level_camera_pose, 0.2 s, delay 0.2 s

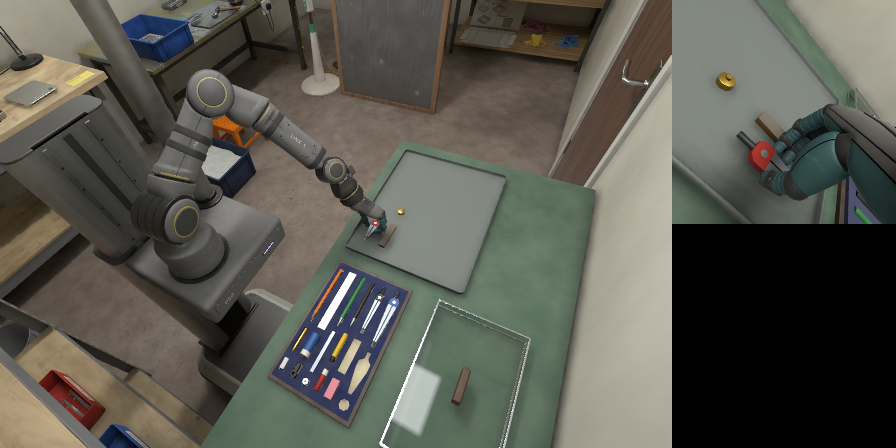R 23 770 581, 0 100 0, 88 0 -48, 18, tips 13 23 104, 18 56 105, 3 52 105. Base. Camera 799, -8 79 61, 99 11 0
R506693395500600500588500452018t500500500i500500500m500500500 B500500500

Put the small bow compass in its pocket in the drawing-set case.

R503685374500600500588500452003t500507498i499496499m500498499
